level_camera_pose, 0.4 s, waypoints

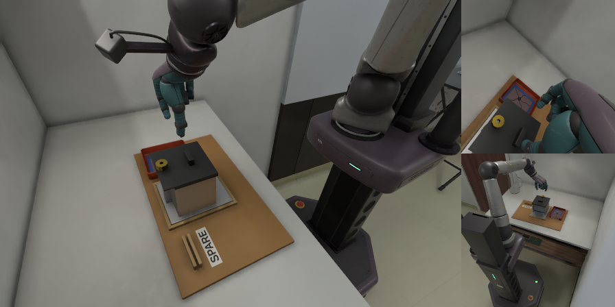R -103 254 404, 0 100 0, -53 0 85, 36, tips 15 12 124, 15 82 125, 6 44 74, -10 40 66, -21 39 60. Camera 1240, 2 63 77, 100 -3 0
R474563351500600500447500585036t500500500i500500500m500500500r500500500l500500500

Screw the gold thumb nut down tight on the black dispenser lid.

R479559354500600500448500585036l500500499
